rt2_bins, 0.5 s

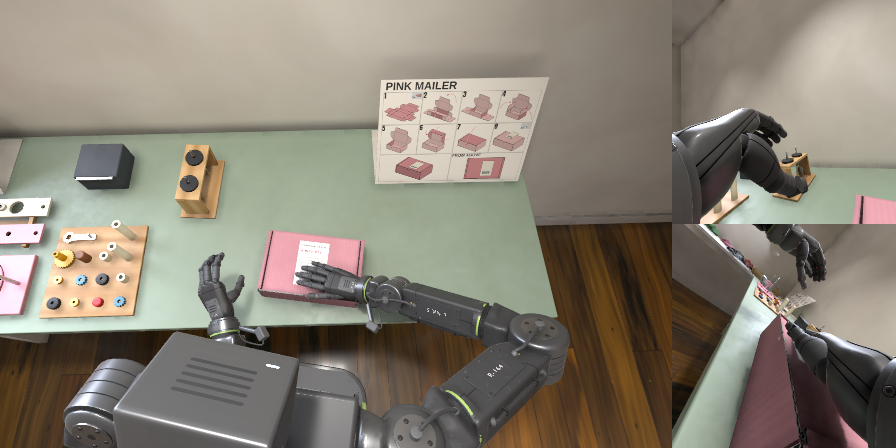R 361 -45 44, 6 37 -92, 15 91 38, 23, tips 47 87 63, 22 119 84, 5 128 86, -14 121 80, -33 103 72. L 347 164 192, 88 1 -48, -39 -59 -71, 60, tips 12 -3 104, 18 -76 106, 4 -76 105, -10 -76 102, -23 -76 91. Base. Camera 130 -103 1042, 39 6 -92, 14 -99 0

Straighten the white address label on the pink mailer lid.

0 100 65 167 128 127 99 177 128 128 128 128 129 126 127 130 127 128 128 129 128 129 128 128 128 128 128 128 128 65 128 128 128 128 128 128 128 128 128 128 128 128 128 128 128 128 128 128
